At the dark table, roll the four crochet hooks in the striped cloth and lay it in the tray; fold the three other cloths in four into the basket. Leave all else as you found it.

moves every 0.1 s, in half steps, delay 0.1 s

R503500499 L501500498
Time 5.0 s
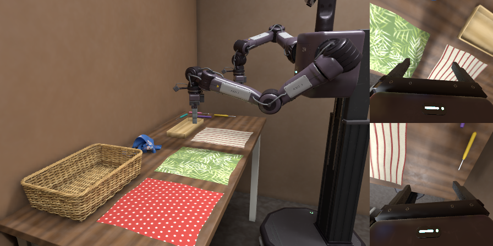C517 R580586649500600500506500600110e642495680 L512594558500600500506500600110e591566524

hold
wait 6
L497498494500500504500
L490494488496498512500
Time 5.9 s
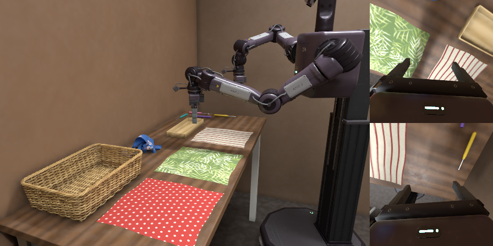C517 R580586649500600500506500600110e643495680 L512594558500600500506500600110e591566524

L481488484493496517500
L475482483492496523500
L470474480493496530500
L466468482493498535500
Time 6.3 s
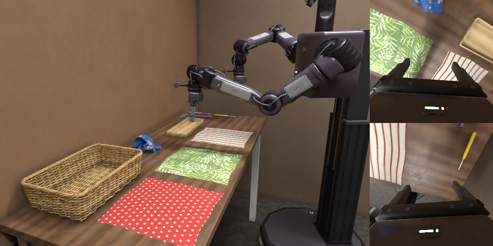C517 R580586649500600500506500600110e643495680 L507591556488599496503505600110e590568520

L466460487490502540500
L468450497492506545500
L472440510494510551500
L476428528495518554500e483490451
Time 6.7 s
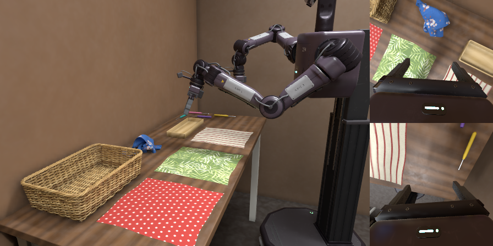C517 R580586649500600500506500600110e643495680 L500582554458590490502512599110e589570511

L481418544495528554500e475478449
L491410561496538552500e470466441
L503406572494546551500e465450437
L515410575491552547500e461430437
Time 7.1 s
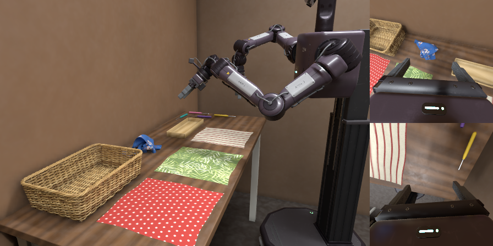C517 R580586649500600500506500600110e643495680 L495564563424566499516519597110e584566499

L526426567487554538500e461418437
L531446552482552527500e465412441
L534472531478548516500e475408444
L536494510473542509500e482404443
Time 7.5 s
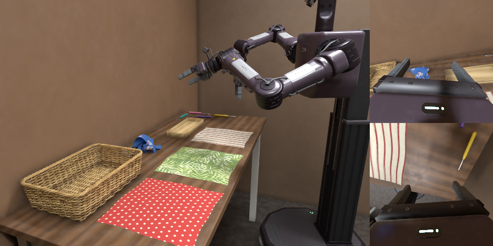C517 R580586649500600500506500600110e643495680 L500548578414543527544537582110e576549485

L536514483470536500500e492402442
L536532456469530491500e502404440
L535544428469522482500e516408443
L534550400468512474500e525412443
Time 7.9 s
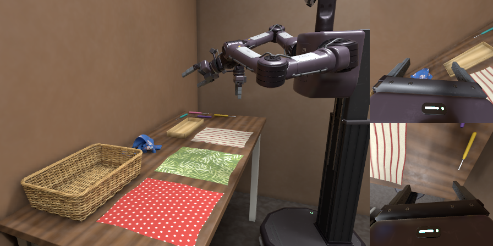C517 R580586649500600500506500600110e643495680 L508551576423549540563552557110e574527472

L535550381470504471500e531416444
L540546367472496467500e538420448
L546542359474488464500e543430452
L555534355479482462500e546444454
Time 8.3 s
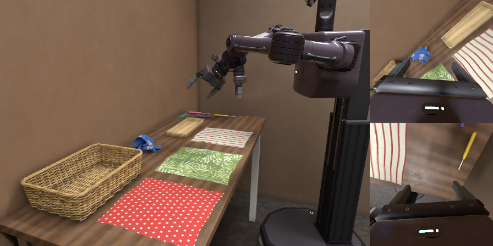C517 R580586649500600500506500600110e643495680 L516562550438572529576549542110e581509459

R501500498 L561528361484476462500e550450456
L568522369486474461500e549456462
L573516382490472463500e547466466
L574510397492472467500e546472468
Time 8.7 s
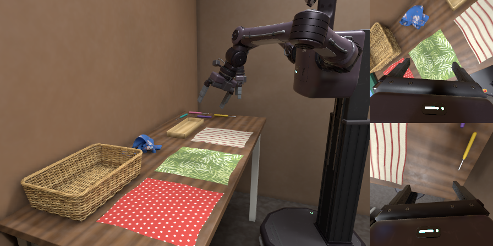C517 R580585648500600500506500600110e642495680 L529568519458590510581532550110e592498449

L576508411496472469500e543478473
L575504426498474470500e540484476
L567502440500476473500e534490482
L560502454500478478500e531492484
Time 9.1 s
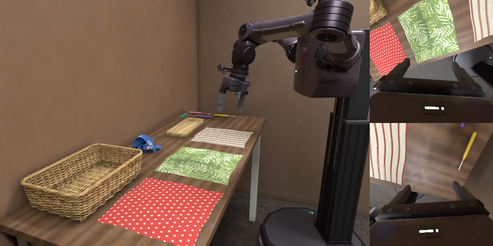C517 R580585648500600500506500600110e642494680 L545570499481598500574514566110e603493441

L553502467500482482500e524494488
L544500476501486485500e518496491
L534500482500488487500e513498493
L523500487500492491500e508496497
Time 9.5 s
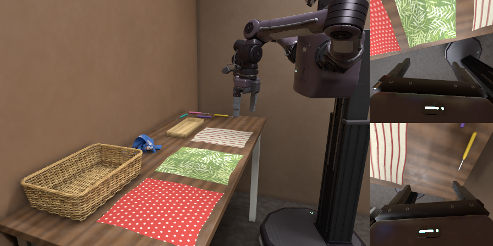C517 R580585648500600500506500600110e642494680 L557570491496600500565503576110e609492438

L513502493e504500497
L505502498
hold
L500500500500500500500
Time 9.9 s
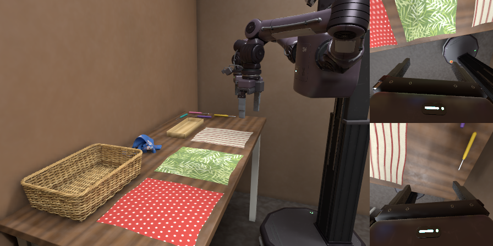C517 R580585648500600500506500600110e642494680 L560570489500600500562500579110e611493437

hold
R503500499 L503500499
R503490499e500488500 L503490499e500486500
R503472499e500470500 L502472501e499468502
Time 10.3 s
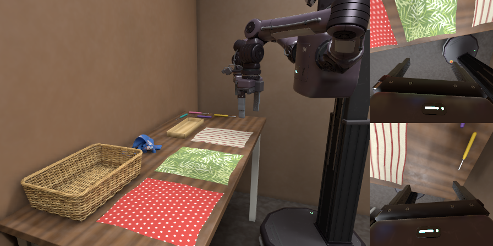C517 R580585648500600500506500600110e642494680 L560570489500600500562500579110e611493437

R502458501e500458500 L502458501e499458502
R502452501e501456498 L503450499e500456500
R503452499e501456498 L503452499e500458500
R503456499e500458500 L500458500e499458502
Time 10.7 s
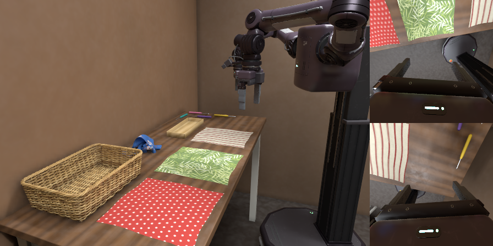C517 R580577648500600500506500600110e643487680 L560561489500600500562500579110e611484437

R502464501e498460499 L501464498e497460501
R502476501e496462500 L503476499e498464499
R503490499 L503492499e498480499
hold
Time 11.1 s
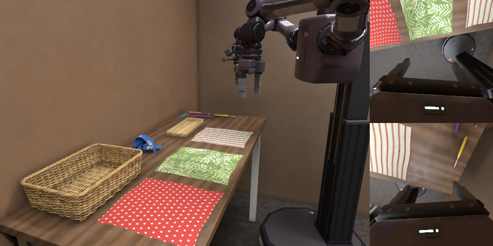C517 R580568648500600500506500600110e643478680 L560553489500600500562500579110e611476437

hold
hold
hold
B501500499
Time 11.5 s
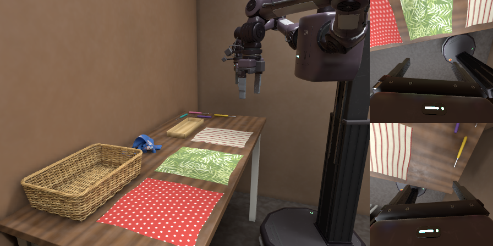C517 R580568648500600500506500600110e642477680 L560553489500600500562500579110e611475437

B506499494
B516498486
B526497477
B535495469
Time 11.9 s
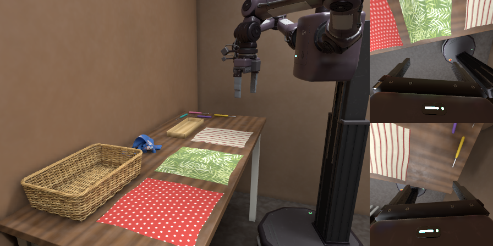C517 R579568651500600500508500600110e642477681 L555552493499600500564500577110e605475439

R496504503 B541494463
B545493460
L504500502 B546493459
B544493460
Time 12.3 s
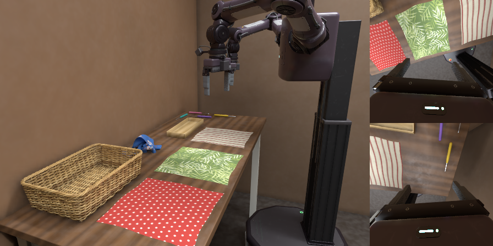C517 R571568665500600500520500598110e639477687 L529553510500600500572500569110e576475450

B540494463
B534495469
B526497476
B516498485
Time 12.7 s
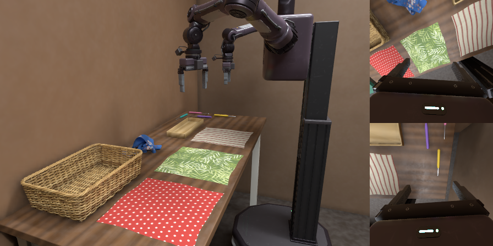C517 R567568679500600500530500595110e636477693 L508553529500600500579500561110e547475465

B506499494
hold
hold
hold
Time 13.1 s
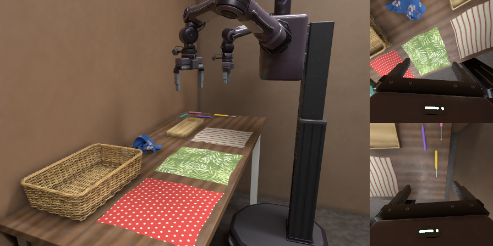C517 R568568680500600500532500595110e636477695 L506552532500600500581500559110e541475468

hold
hold
hold
hold
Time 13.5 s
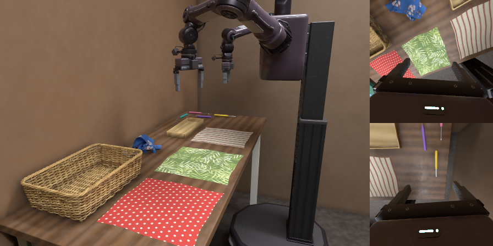C517 R567568681500600500532500595110e636477695 L506553532500600500581500559110e541475469

hold
R502502501
R502504505500502500500
R505506512499504502500
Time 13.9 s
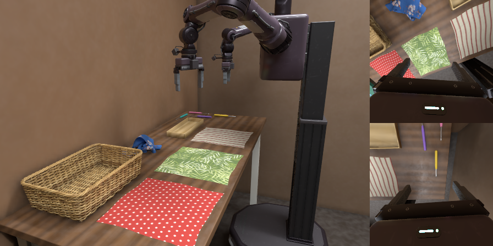C517 R567568681500600500532500595110e636477695 L506553532500600500581500559110e540475469

R508508515501508503500e515508501
R510510521500510504500e519506499
R509512525498510504500e520512501
R510516528498512504500e521520502
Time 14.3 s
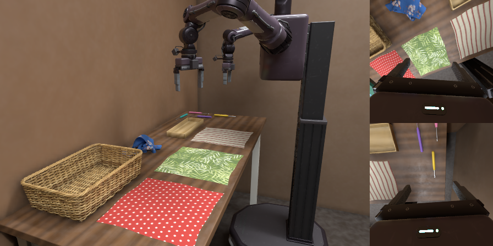C517 R568570685498600499538502593110e639479695 L506553532500600500581500559110e540475469

R513524527498512504500e521524502
R512528524497512505500e521530502
R513532523497512505500e521534502
R512538520496512503500e518540505
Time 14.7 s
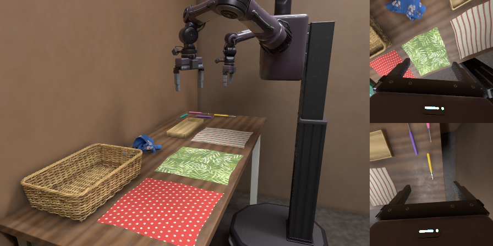C517 R570575691494600497546505589110e644485695 L506553532500600500581500559110e540475469

R508542515495512502500e511544506
R506546510495508502500e509544505
R504550502496506503500e503546504
R499552497496504503500e497546505
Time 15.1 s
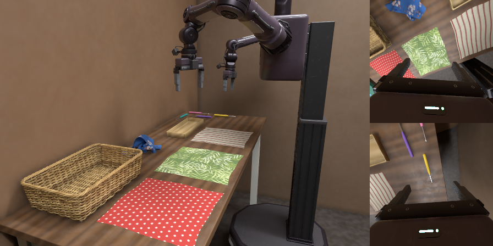C517 R572585694493600494553509584110e647494696 L506553532500600500581500559110e540475469

R495552493496502500500e490546506
R492552489496500498500
R491552486499496497500
R488546485501494498500e477536506
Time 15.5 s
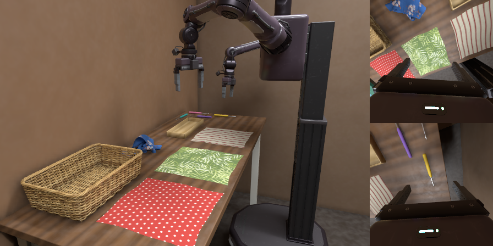C517 R570596693493599491553512584110e645504697 L506553532500600500581500559110e541475469

R487542486501492498500e472526506
R485536490504492497500e468520506
R487534491505492496500e463516506
R488528494506490497500e466508505
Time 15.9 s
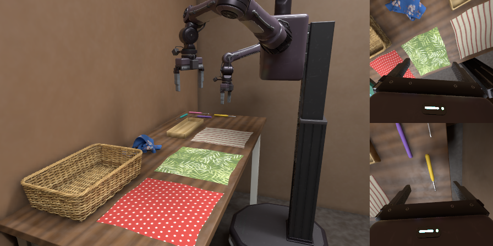C517 R567605690496600492549509587110e639510698 L506553532500600500581500559110e540475469

R488524496506490497500e471508503
R491520500506492497500e474508502
R493516501506492497500e478502502
R492512503505494498500e481502501
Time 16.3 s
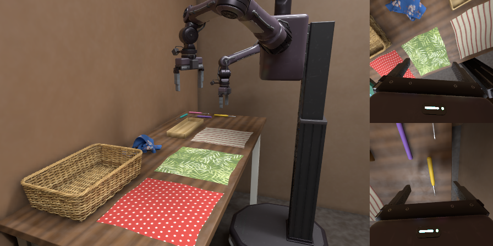C517 R564610690499600496542504590110e633512699 L506553532500600500581500559110e540475469

R495508504505496498500e484502501
R497506501503496499500e488500501
R499504502503498499500
R502502501
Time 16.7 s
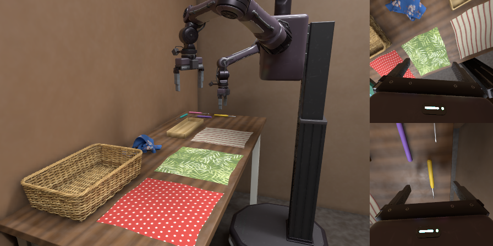C517 R562611691500600499539500592110e629512699 L506553532500600500581500559110e540475469

hold
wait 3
R503502499
R504502497
hold
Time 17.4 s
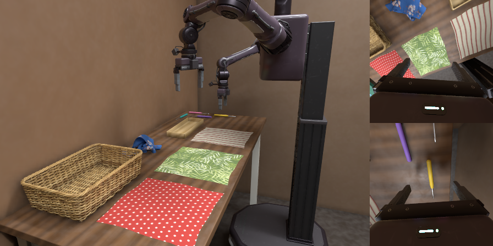C517 R563611691500600500539500592110e629512699 L506553532500600500581500559110e541475469

hold
hold
R500506500500498500492
R500512500500498500470
R503520499
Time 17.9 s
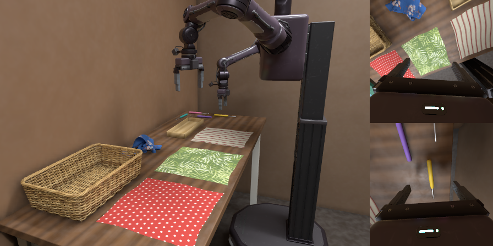C517 R563612691500600500539500592110e629512699 L506553532500600500581500559110e541475469

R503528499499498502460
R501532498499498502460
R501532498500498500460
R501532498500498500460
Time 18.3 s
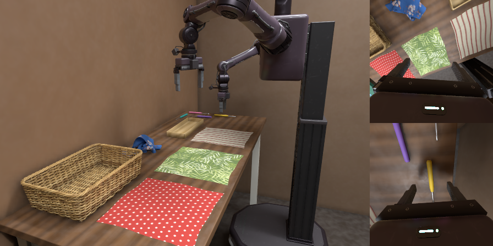C517 R563618691500600500538500593073e628514699 L506553532500600500581500559110e541475469

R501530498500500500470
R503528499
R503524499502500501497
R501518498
